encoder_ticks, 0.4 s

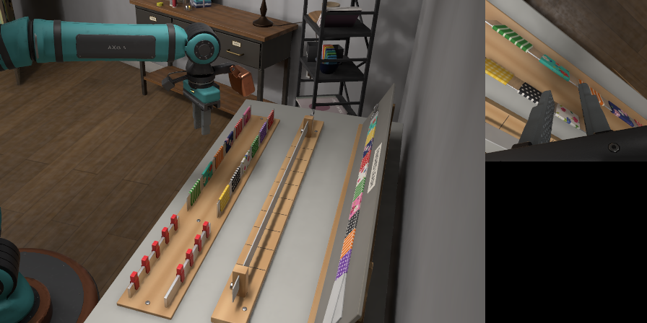R joints -52 -1 95 0 85 -18, 428 462 161, 0 0 -100, -94 35 0, 30. Camera 1203 -444 799, -49 69 -53, 81 59 2
1461,2040,3134,2048,3018,1845,30

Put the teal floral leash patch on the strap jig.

1482,2050,3190,2050,2950,1586,30
